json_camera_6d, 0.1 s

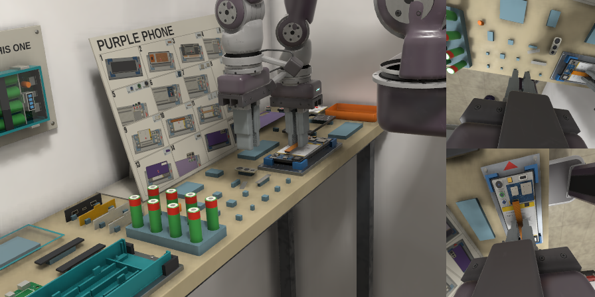R 155 -19 1157, 9 95 31, 83 10 -55, 11. L 44 -13 976, 7 95 31, 55 -30 78, 12. Base. Camera 394, -7 -95 -31
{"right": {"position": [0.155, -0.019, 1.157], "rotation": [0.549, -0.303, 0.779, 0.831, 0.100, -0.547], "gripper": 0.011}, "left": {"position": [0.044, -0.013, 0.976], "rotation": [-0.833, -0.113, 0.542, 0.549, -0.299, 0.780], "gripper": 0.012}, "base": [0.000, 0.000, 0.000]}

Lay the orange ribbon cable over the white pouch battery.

{"right": {"position": [0.155, -0.017, 1.158], "rotation": [0.549, -0.303, 0.779, 0.831, 0.101, -0.546], "gripper": 0.007}, "left": {"position": [0.044, -0.013, 0.976], "rotation": [-0.833, -0.113, 0.542, 0.549, -0.299, 0.781], "gripper": 0.012}, "base": [0.000, 0.000, 0.000]}
